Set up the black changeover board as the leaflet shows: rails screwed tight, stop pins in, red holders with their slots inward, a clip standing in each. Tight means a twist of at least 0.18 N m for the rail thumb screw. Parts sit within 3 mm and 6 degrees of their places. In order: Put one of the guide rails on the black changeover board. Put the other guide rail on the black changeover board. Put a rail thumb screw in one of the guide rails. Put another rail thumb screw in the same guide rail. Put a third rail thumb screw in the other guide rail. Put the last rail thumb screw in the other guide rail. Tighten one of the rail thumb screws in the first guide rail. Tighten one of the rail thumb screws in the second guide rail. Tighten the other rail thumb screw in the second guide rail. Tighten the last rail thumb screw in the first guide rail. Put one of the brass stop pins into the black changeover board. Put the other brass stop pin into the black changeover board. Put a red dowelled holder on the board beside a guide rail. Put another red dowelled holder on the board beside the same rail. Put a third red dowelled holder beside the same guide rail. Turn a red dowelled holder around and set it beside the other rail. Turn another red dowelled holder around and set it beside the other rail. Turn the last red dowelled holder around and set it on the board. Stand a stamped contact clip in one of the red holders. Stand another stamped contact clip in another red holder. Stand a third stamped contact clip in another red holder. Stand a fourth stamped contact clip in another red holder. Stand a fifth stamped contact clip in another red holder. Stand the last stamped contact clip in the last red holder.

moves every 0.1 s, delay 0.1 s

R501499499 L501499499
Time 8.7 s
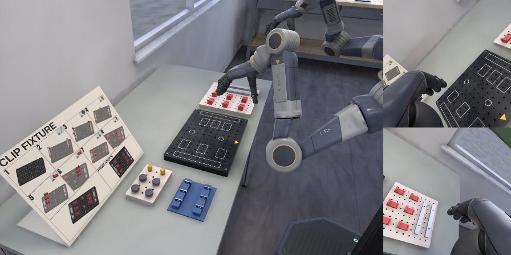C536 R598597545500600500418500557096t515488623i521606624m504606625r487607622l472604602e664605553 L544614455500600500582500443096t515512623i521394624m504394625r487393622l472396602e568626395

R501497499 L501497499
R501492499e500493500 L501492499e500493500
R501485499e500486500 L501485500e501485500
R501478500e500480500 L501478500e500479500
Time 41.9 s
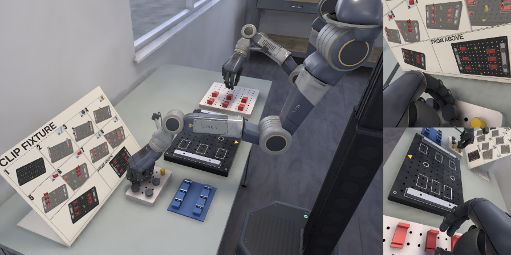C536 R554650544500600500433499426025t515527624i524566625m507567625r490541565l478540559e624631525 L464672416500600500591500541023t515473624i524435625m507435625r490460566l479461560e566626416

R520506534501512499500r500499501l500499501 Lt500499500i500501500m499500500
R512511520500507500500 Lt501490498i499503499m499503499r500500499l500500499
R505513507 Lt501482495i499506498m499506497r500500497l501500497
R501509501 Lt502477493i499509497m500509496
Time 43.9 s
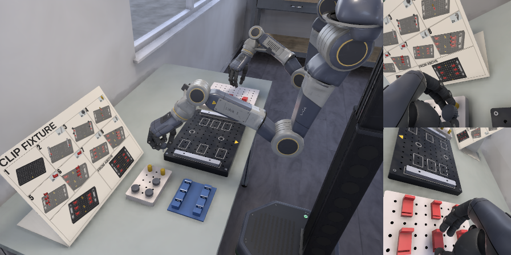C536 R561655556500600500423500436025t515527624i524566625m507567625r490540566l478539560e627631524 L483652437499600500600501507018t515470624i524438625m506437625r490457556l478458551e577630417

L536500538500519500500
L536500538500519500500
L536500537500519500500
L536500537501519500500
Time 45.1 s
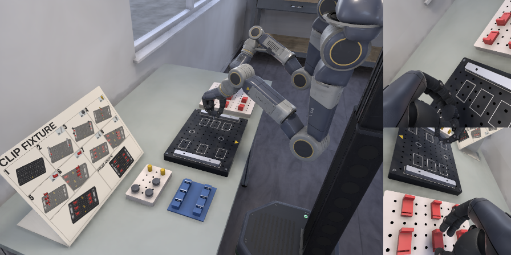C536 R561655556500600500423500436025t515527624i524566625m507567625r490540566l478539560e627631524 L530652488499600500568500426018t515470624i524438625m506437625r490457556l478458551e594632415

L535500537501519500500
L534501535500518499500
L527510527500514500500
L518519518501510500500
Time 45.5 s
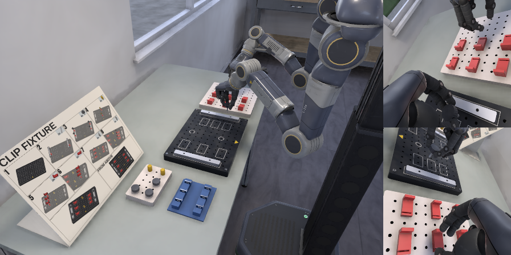C536 R561655556500600500423500436025t515527624i524566625m507567625r490540566l478539560e627631524 L544653504499600500544500410018t515470624i524438625m506437625r490457556l478458551e589632417

L510520508
L504515502
L501508499
hold
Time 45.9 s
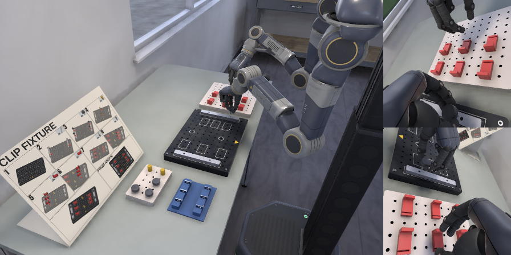C536 R561655556500600500423500436025t515527624i524566625m507567625r490540566l478539560e627631524 L548661508499600501539501408018t515470624i524438625m506437625r490457556l478458551e590632416

hold
L500499499500501500500
hold
hold
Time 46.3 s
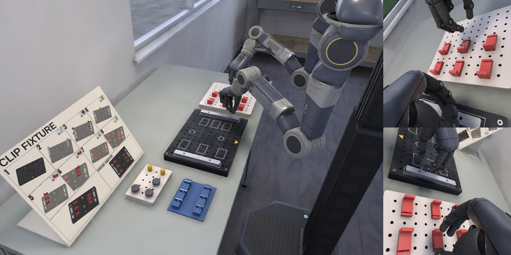C536 R561655556500600500423500436025t515527624i524566625m507567625r490540566l478539560e627631524 L548661508500600501538501408018t515470624i524438625m506437625r490457556l478458551e590632416

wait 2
L501501499
L502502498501500501500
L502502498501500502500
L502502498
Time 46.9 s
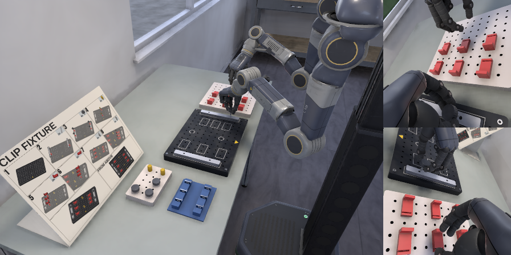C536 R561655556500600500423500436025t515527624i524566625m507567625r490540566l478539560e627631524 L548662507499600501538502408018t515470624i524438625m506437625r490457556l478458551e592632415

L502502499
L501504499
L500504499
L500504499
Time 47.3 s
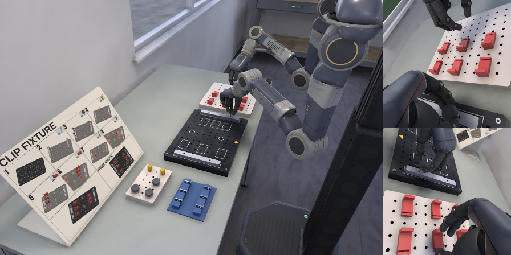C536 R561655556500600500423500436025t515527624i524566625m507567625r490540566l478539560e627631524 L548664507498600501538502407018t515470624i524438625m506437625r490457556l478458551e592632415

hold
hold
hold
L501502499
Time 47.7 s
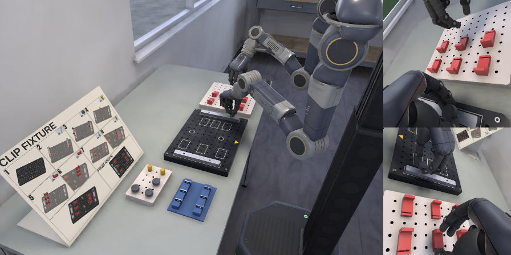C536 R561655556500600500423500436025t515527624i524566625m507567625r490540566l478539560e627631524 L548665507498600501538502408018t515470624i524438625m506437625r490457556l478458551e593632415

L501505499
L501506499
L500505499t501484495i499508498m500508497
L500503499t500494499i500503499m500503499
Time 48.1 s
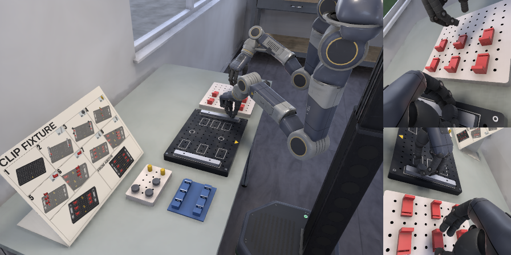C536 R561655556500600500423500436025t515527624i524566625m507567625r490540566l478539560e627631524 L548667507498600501538502408018t515471624i524438625m506437625r490457556l478458551e593632415

Lt500501500i500499500m500499500
Lt500502500i500498500m500498500
Lt500503500i499497500m500497500
Lt500504500i500496500m500496500
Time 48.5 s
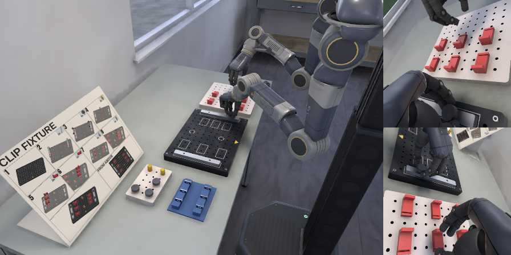C536 R561655556500600500423500436025t515527624i524566625m507567625r490540566l478539560e627631524 L548667507498600501538502408023t515473625i524435625m506435625r490457556l478458551e593632415

Li500495500m500495500r500502504l500501504
Lt500502500l500501503
Lr500502507l501502506
Lr500500504l500500503
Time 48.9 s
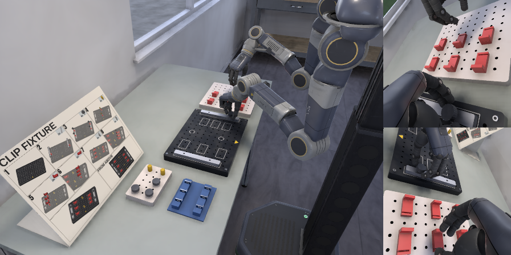C536 R561655556500600500423500436025t515527624i524566625m507567625r490540566l478539560e627631524 L548667507498600501538502408031t515476625i524431625m507430625r490459559l478460554e593632415

L501498499r500500504l500500503
L501493499r500500502l500500502
L500487498r500500502
L496481494500498501500r500500502
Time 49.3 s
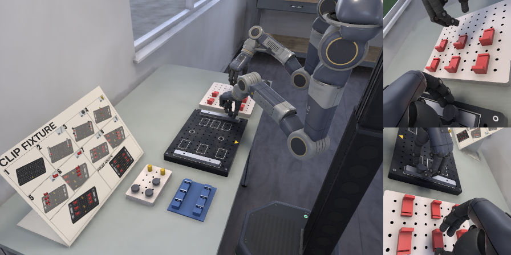C536 R561655556500600500423500436025t515527624i524566625m507567625r490540566l478539560e627631524 L548665507498600501538502408031t515476625i524431625m507430625r490459564l478460558e593632415

L490479487500495500500t500501500i500499500m500499500l501500501
L481486476500490500500r500501501
L472494466500485500500
L468498462500483500500l500501501
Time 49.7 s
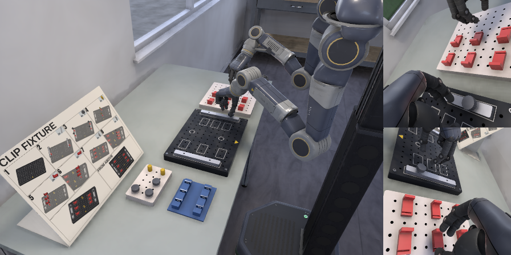C536 R561655556500600500423500436025t515527624i524566625m507567625r490540566l478539560e627631524 L540658497497600501551503414033t515477625i524430625m507429625r490460566l479460559e596632414

L467500461500483500500
L467500460499483499500
L467499461499482500500
L467499461500482500500
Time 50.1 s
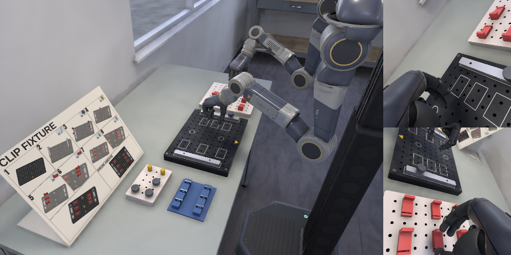C536 R561655556500600500423500436025t515527624i524566625m507567625r490540566l478539560e627631524 L527658482498600500570502428033t515477625i524430625m507429625r490460566l479461560e599632413

L468500460500483500500
R501499499 L468500460500483500500
L467499461500482500500
L467499461499482500500
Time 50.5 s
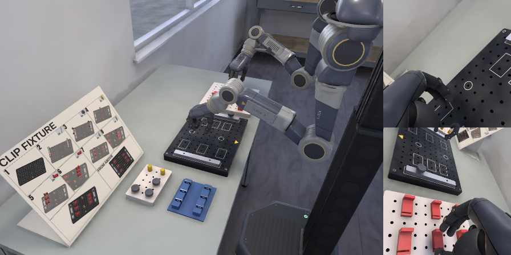C536 R561655556500600500423500436025t515527624i524566625m507567625r490540566l478539560e627631524 L510658463498600500588502453033t515477625i524430625m507429625r490460566l479461560e598632414

L467500461499483500500
L467499461500483500500
L467499461500482500500
L467499461500482500500
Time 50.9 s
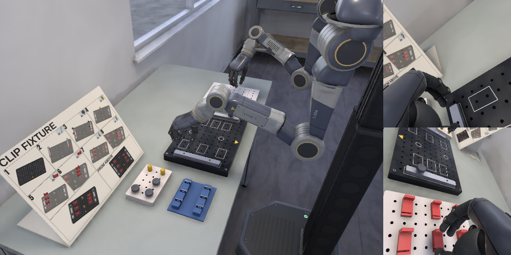C536 R561655556500600500423500436025t515527624i524566625m507567625r490540566l478539560e627631524 L495658445499600500598501478033t515477625i524430625m507429625r490460566l479461560e591632416

L468499461500483500500e477497498
L468499461500483500500
L467499460499482501500
L467499461500482501500
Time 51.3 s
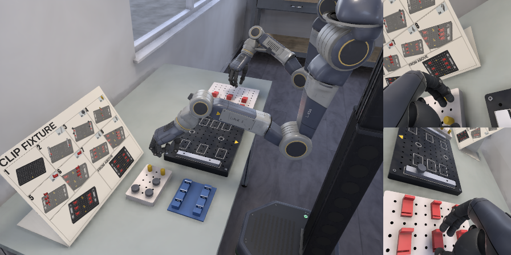C536 R561655556500600500423500436025t515527624i524566625m507567625r490540566l478539560e627631524 L480658428500600500600500505033t515477625i524430625m507429625r490460566l479461560e580630415

L468499461500483500500
L468499461500483500500
L469501463500483500500
L474508469500486500500
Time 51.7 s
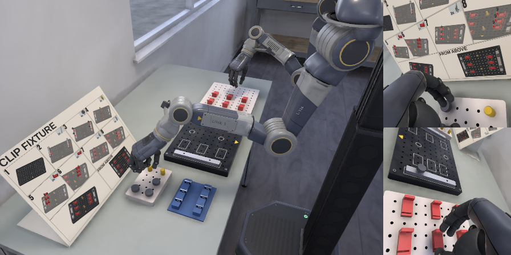C536 R561655556500600500423500436025t515527624i524566625m507567625r490540566l478539560e627631524 L467658413500600500596500528033t515477625i524430625m507429625r490460566l479461560e570627415

L481516477499489501500
L490518487499494501500
L498514496
L501508500
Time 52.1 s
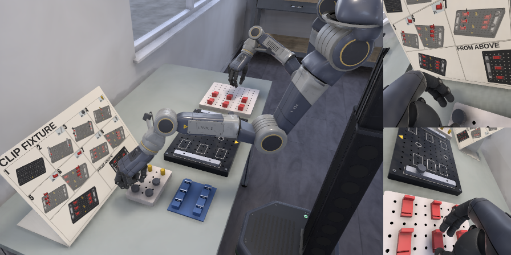C536 R561655556500600500423500436025t515527624i524566625m507567625r490540566l478539560e627631524 L459665404501600500591499541033t515477625i524430625m507429625r490460566l479461560e562624414

hold
hold
hold
hold
hold
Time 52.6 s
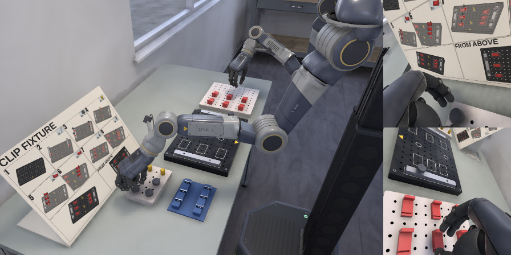C536 R561655556500600500423500436025t515527624i524566625m507567625r490540566l478539560e627631524 L459666404500600500591500541033t515477625i524430625m507429625r490460566l479461560e562624414

L502504500
L503510500
L502512500501500500500
L501511499
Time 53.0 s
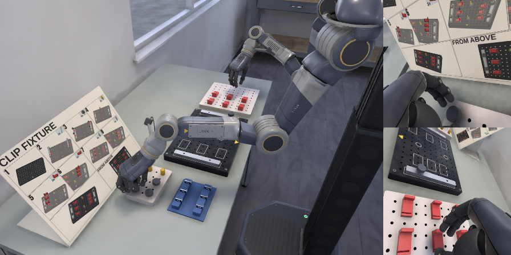C536 R561655556500600500423500436025t515527624i524566625m507567625r490540566l478539560e627631524 L460670404500600500591500541033t515477625i524430625m507429625r490460566l479461560e563624414

L501506499
hold
L501500500
Lt500494500i500505500m500505500
hold
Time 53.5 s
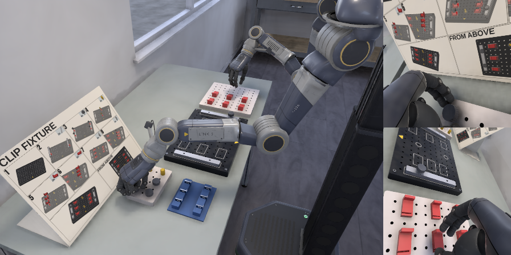C536 R561655556500600500423500436025t515527624i524566625m507567625r490540566l478539560e627631524 L460672404500600500591500541033t515477625i524430625m507429625r490460566l479461560e563624414

Li500505500m500505500
Lt500494500i500505500m500505500
Li500505500m500505500
Lt500497500i500505500m500505500
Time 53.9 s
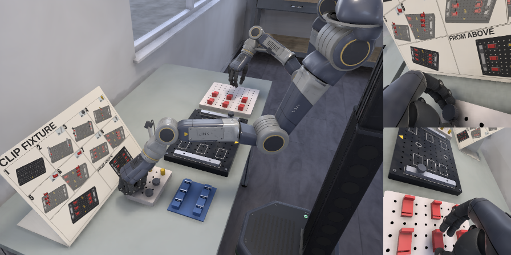C536 R561655556500600500423500436025t515527624i524566625m507567625r490540566l478539560e627631524 L460672404500600501591500541021t514472625i524436626m507436626r490460566l479461560e563624414

Lt501493498i499502499m500502499
L501497500t502485495i499505498m499505497r500500498l501499498
L501491500t503477492i498509497m499508496r500500497
L501482500t502478492i498511496m499510495l501500497
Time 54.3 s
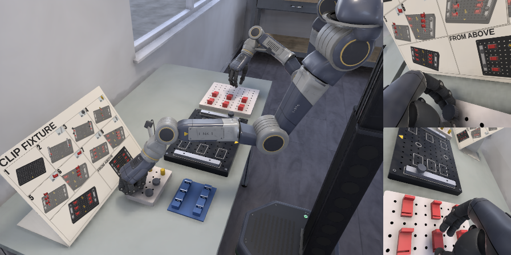C536 R561655556500600500423500436025t515527624i524566625m507567625r490540566l478539560e627631524 L460671404500600500591499541019t515470624i524436625m506437625r490460565l479461559e563624414

L501473500t502479493i498512496m500511495r500500497l501500497
L503467505500502500500r500500497
L508462513500505500500r500500497l500500498
L515469524500510500500r500500497l500500498
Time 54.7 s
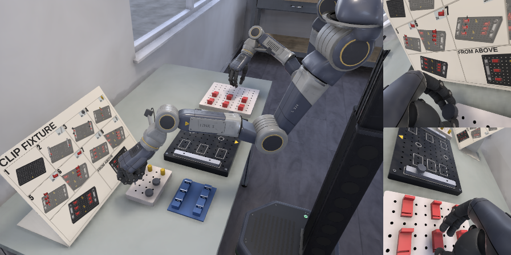C536 R561655556500600500423500436025t515527624i524566625m507567625r490540566l478539560e627631524 L460659406500600500592500539018t515469624i524437625m506437625r490460561l479461555e562624414

L523485537500515500500
L527496544500518500500r500499497l500499498
L528499546500519500500
L527500547500520500500
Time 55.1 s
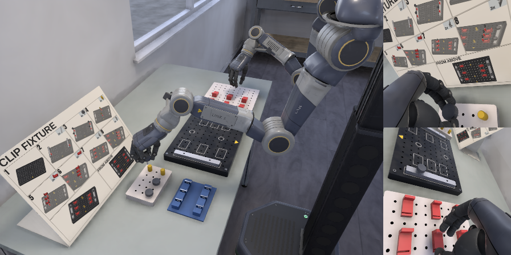C536 R561655556500600500423500436025t515527624i524566625m507567625r490540566l478539560e627631524 L470653423500600500599500516018t515469624i524437625m506437625r490460558l479460553e569627416

L527500546500519500500r500499499l500499498
L528500546500519500500
L528500545500519500500
L527499545501519499500t501480493r499499499
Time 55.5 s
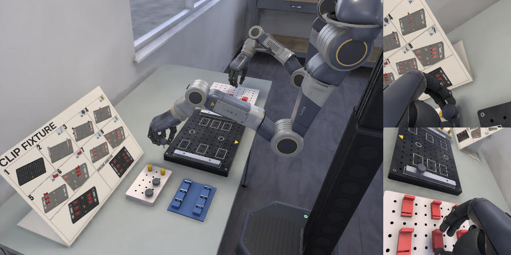C536 R561655556500600500423500436025t515527624i524566625m507567625r490540566l478539560e627631524 L482653443499600500599501486018t515470624i524437625m506437625r490459557l478459551e577630417

L527499546501519499500
L527500546500519500500
L527500545500519500500
L527499545501519500500
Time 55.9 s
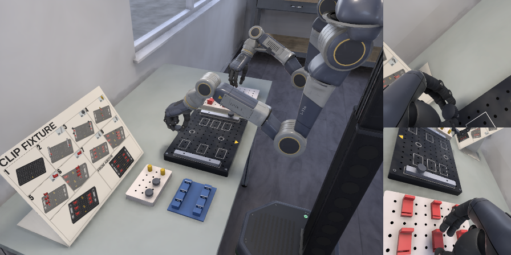C536 R561655556500600500423500436025t515527624i524566625m507567625r490540566l478539560e627631524 L494653464500600499591500458018t514470624i524437625m506437625r490458556l478459551e581630418

L527499545501519500500
L527499545500519500500
L528499545500519500500
L528500545501519500500e488497504
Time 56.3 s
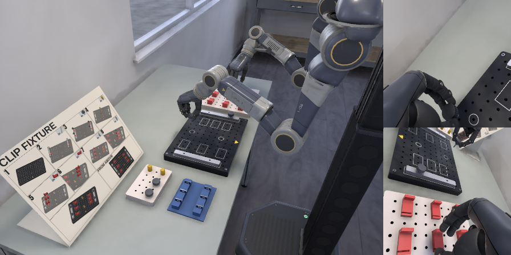C536 R561655556500600500423500436025t515527624i524566625m507567625r490540566l478539560e627631524 L507653487499600500572500431018t514470624i524437625m506437625r490458556l478459551e579630420

L527500545501518500500
L526499545501518500500
L527499545501519500500
L524505539500517500500
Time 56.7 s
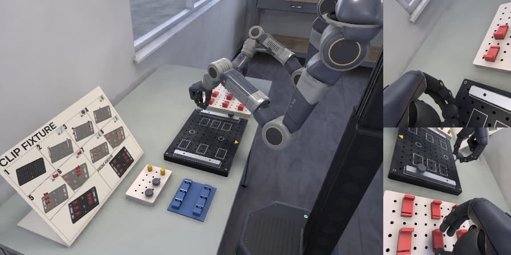C536 R561655556500600500423500436025t515527624i524566625m507567625r490540566l478539560e627631524 L518653505499600500552501415018t514470624i524437625m506437625r490458556l478459551e574629423

L518515529500512500500
L511519517501507500500
L505518506501503500500
L502513500
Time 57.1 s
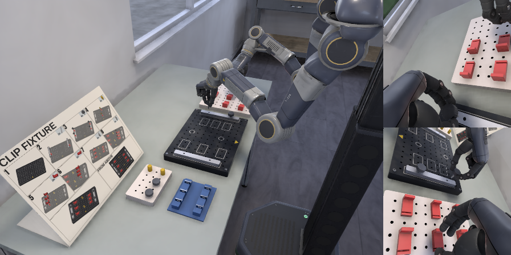C536 R561655556500600500423500436025t515527624i524566625m507567625r490540566l478539560e627631524 L524660517499600500538500407018t514470624i524437625m506437625r490458556l478459551e571627427

hold
L500500499501500500500
hold
hold
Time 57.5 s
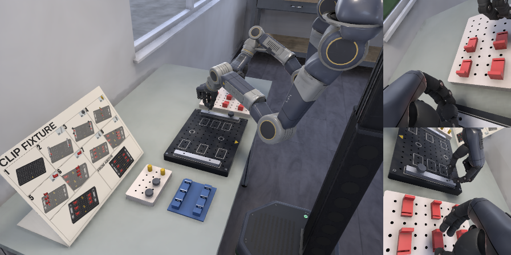C536 R561655556500600500423500436025t515527624i524566625m507567625r490540566l478539560e627631524 L524662517500600501538501407018t514470624i524437625m506437625r490458556l478459551e571627427

hold
hold
L500499498
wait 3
L502500497
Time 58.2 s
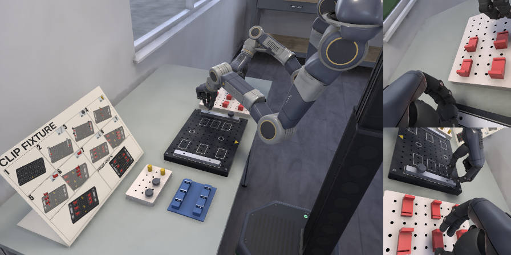C536 R561655556500600500423500436025t515527624i524566625m507567625r490540566l478539560e627631524 L524662517500600501538501407018t514470624i524437625m506437625r490458556l478459551e571627426

L503500496501500499500
L502502496t503480494i498512496r500499499l500499500
L501504498
L501504499
